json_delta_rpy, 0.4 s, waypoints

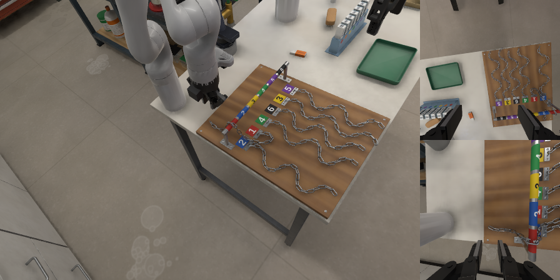R 274 -302 884, -18 7 -98, 97 15 -17, 26. L 542 41 1064, 0 0 -100, 0 -100 0, 85. Camera 723 -562 1470, -49 24 -84, 65 74 -17

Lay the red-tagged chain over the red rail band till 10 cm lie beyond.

{"right": {"position": {"x": 3.3, "y": 0.1, "z": 16.4}, "rotation": {"roll": -0.1, "pitch": 0.5, "yaw": 0.1}}, "left": {"position": {"x": -0.1, "y": 0.1, "z": 0.0}, "rotation": {"roll": 0.0, "pitch": -0.1, "yaw": 0.0}}}
